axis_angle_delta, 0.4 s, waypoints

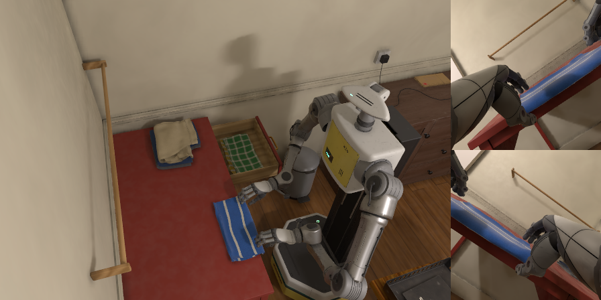R 471 -124 812, 74 9 -67, 66 8 74, 61, tips 12 12 134, 25 89 135, 6 90 136, -12 90 131. L 472 108 811, 74 -10 -67, -66 9 -74, 61, tips 12 -12 134, 25 -89 135, 6 -90 135, -12 -90 131. Base. Camera 876 829 2328, -20 -65 -74, -96 29 0

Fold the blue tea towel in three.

right position: -0.1 -0.1 -0.6; rotation: 0.12 -0.99 0.05 6.9; gripper: 6.1; thumb: 0.1 0.1 0.0; index: 0.0 -0.1 0.0; middle: 0.0 -0.1 0.0; ring: 0.0 -0.1 0.0
left position: -0.1 0.1 -0.5; rotation: -0.16 -0.99 -0.07 6.8; gripper: 6.1; thumb: 0.0 0.0 0.0; index: 0.0 0.0 0.0; middle: 0.0 0.0 0.0; ring: 0.0 0.0 0.0
base: 0.0 0.0 0.0
